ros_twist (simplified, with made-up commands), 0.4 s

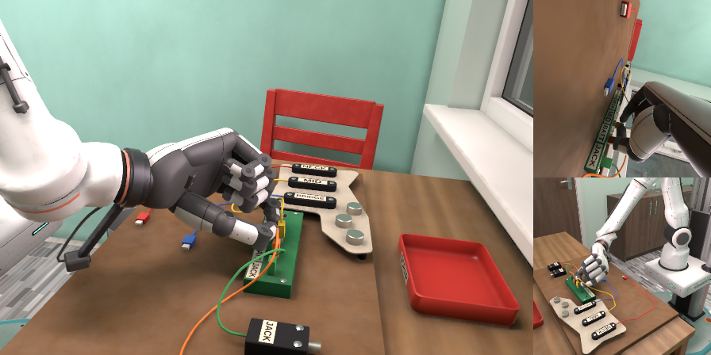R 632 -12 820, 92 3 -40, 1 100 9, 0, tips 23 50 156, 26 79 157, 9 64 90, -14 61 80, -31 59 73. Base. Camera 673 -515 1106, -12 91 -40, 99 15 6

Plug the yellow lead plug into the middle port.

twist: {linear: {x: -0.005, y: 0.000, z: 0.003}, angular: {x: 0.00, y: 0.00, z: 0.00}}
gripper: {position: 0.000}
thumb: {thumb_x: 0.000, thumb_y: 0.000, thumb_z: 0.000}
index: {index_x: 0.000, index_y: 0.000, index_z: 0.000}
middle: {middle_x: 0.000, middle_y: 0.000, middle_z: 0.000}
ring: {ring_x: 0.000, ring_y: 0.000, ring_z: 0.000}
little: {little_x: 0.000, little_y: 0.000, little_z: 0.000}
cmd_vel: {linear: {x: 0.000, y: 0.000}, angular: {z: 0.000}}
